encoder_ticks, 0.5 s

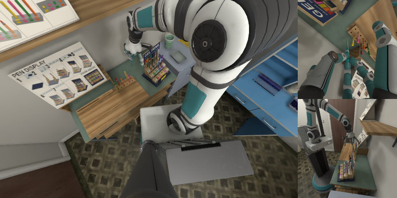R joints -23 7 113 11 44 -99, 522 237 1183, 19 22 -96, -44 89 12, 6, tips 0 -10 147, 89 -29 145, 7 9 147, -6 9 147, -89 -29 145. Torso joints 786. Base. Camera -3 182 1706, 36 -4 -93, -11 -99 0
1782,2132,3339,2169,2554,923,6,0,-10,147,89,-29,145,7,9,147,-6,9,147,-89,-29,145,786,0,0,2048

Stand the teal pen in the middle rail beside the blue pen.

2002,2109,3386,2186,2579,1235,0,0,-3,142,89,-29,145,2,4,143,-2,3,143,-89,-29,145,786,0,0,2048
